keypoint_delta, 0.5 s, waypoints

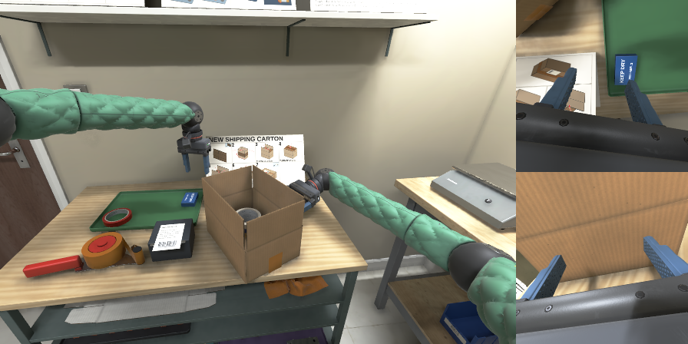R 95 474 701, -81 20 -55, -56 0 83, 108. L -231 389 813, 0 100 0, -97 0 23, 68. Base. Camera 572, 0 44 90, 100 0 0

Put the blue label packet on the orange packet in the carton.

R500501501 L437593554496499480501500523
